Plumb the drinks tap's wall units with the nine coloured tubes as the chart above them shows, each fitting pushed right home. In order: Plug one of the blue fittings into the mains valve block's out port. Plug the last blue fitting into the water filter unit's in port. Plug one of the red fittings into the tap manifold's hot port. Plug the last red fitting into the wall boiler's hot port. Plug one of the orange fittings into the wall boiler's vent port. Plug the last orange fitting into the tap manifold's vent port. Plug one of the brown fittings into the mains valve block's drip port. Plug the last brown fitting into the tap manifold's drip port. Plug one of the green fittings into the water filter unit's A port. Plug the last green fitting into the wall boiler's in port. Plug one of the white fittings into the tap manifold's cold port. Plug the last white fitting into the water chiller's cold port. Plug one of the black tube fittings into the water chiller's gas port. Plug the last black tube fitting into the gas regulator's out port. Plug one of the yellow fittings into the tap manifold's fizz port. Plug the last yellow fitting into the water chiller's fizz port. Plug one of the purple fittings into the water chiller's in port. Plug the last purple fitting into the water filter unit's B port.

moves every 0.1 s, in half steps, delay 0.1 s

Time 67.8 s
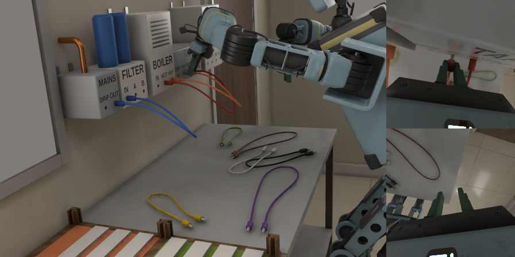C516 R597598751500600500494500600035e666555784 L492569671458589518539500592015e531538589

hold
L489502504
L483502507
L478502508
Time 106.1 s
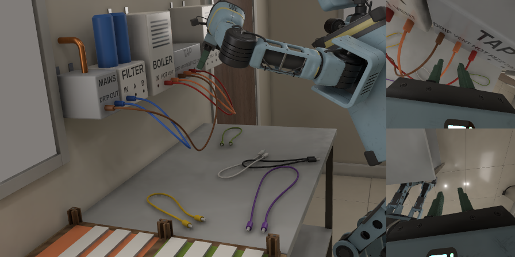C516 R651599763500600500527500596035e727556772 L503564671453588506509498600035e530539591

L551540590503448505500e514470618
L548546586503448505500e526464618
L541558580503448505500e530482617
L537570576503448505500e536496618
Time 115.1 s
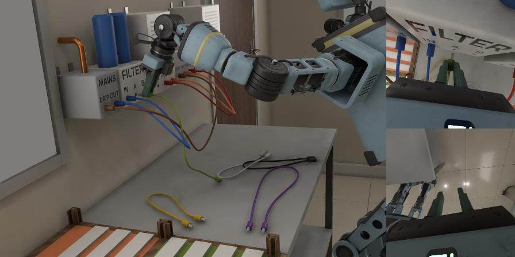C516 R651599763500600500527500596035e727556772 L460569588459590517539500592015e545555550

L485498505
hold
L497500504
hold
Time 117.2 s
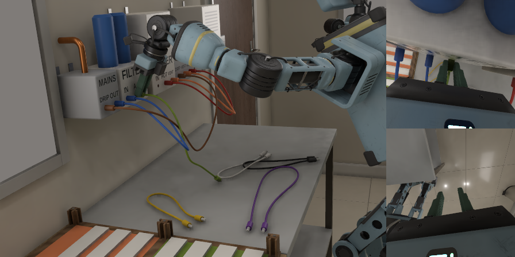C516 R651599763500600500527500596035e727556772 L455568590458589517538500592015e542553554

L502500500500500498520
L502500502
hold
L498500500
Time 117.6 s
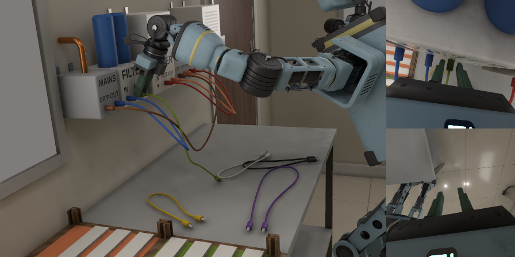C516 R651599763500600500527500596035e727556772 L456568590459589517538500592035e542553554

hold
hold
hold
hold
L513488494
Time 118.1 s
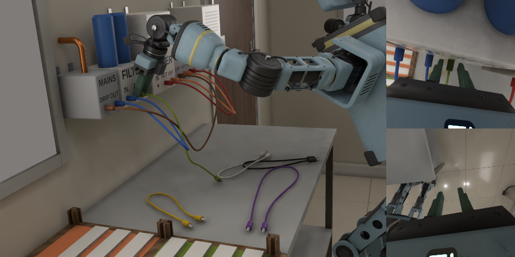C516 R651599763500600500527500596035e727556772 L455568590459590517538500592035e542553555

L532476489500502500500
L562462484501508496500
L590460487499516492500
L611480505498524489500
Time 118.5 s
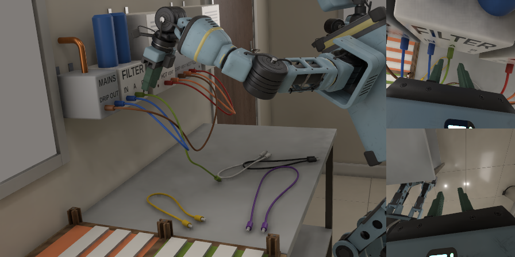C516 R651599763500600500527500596035e727556772 L465562587461590519542499591035e544554551

L622504524498532486500
L626518532499534484500
L626524534497534483500
L626528534495534483500
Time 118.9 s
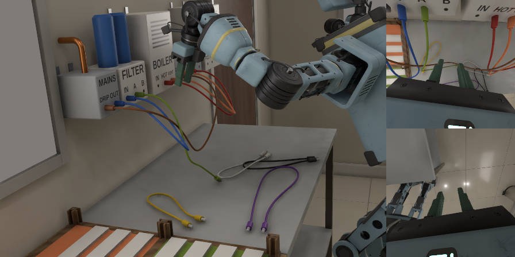C516 R651599763500600500527500596035e727556772 L495564593476594525564496577035e553560540

L624534534495534483500
L620548531495534485500
L613562528495534485500
L603576524493534483500
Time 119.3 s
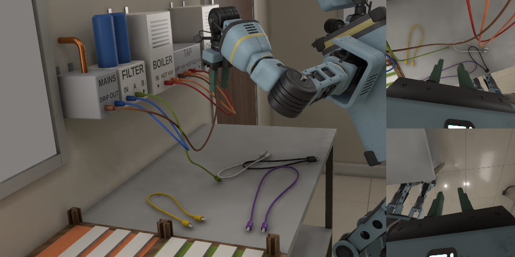C516 R651599763500600500527500596035e727556772 L521574600492597524580492559035e561564534

L594590519493534484500
L581602512490534486500e536520480
L570608508490534486500e531518485
L560614505490534486500e524512488
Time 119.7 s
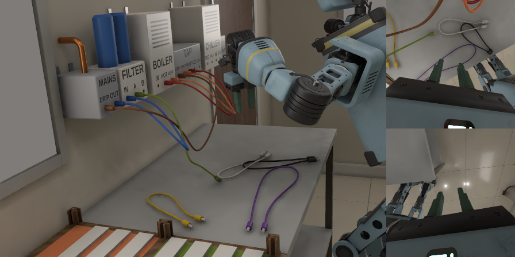C516 R651599763500600500527500596035e727556772 L538592602506598518591487540035e567567531

L550618503490532488500e517504493
L539622499488532490500e502498498
L529622499487532492500e484488507
L516624503487532492500e461488524
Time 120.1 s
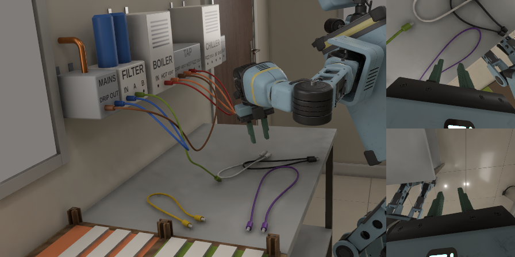C516 R651599763500600500527500596035e727556772 L549622603518598504597481516035e568568530

L494616511489532492500
L452590518487532494500
L416558526487530496500
L393518532487530496500
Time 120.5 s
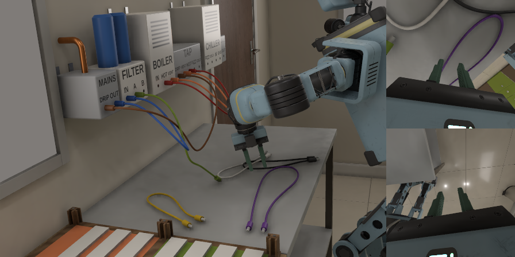C516 R651598763500600500527500596035e727556772 L542641605523597491597477496035e556565538

L385488528486530498500
L392476526488526500500
L407482518490520500500e456484567
L433494511494512501500
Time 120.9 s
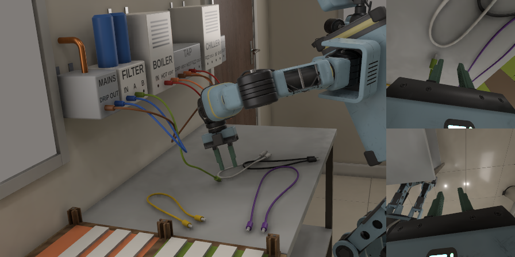C516 R651599763500600500527500596035e727556772 L519640611522595477594473479035e540564557

L459502503
L484506497500502500500
hold
hold
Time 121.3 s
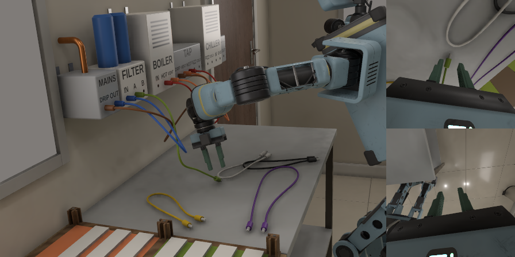C516 R651599763500600500527500596035e727556772 L511640612521594475593472475035e536562564

hold
hold
hold
hold
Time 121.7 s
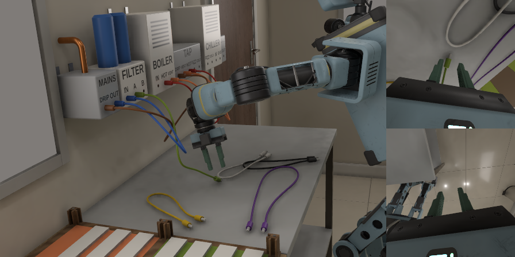C516 R651599763500600500527500596035e727556772 L511640612521594475593473475035e536562564

L497508491503502496500
L497516485505506493500
L499526482508508489500
L502532480506508489500
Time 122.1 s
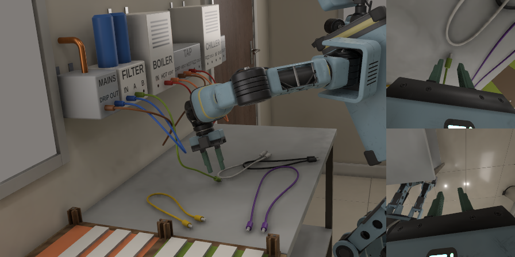C516 R651599763500600500527500596035e727556772 L511644609525594478590469471035e536563562

L501528484503504494500
L502522490
L501514494
L501510496
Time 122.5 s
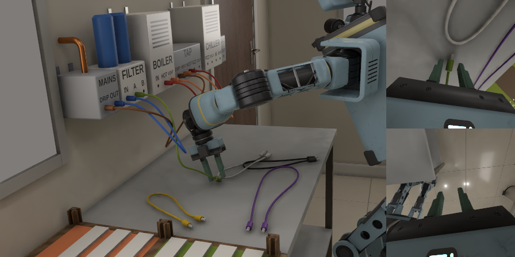C516 R651599763500600500527500596035e727556772 L511649607527594478589467469035e536565562

hold
hold
L500500500500500500465
hold
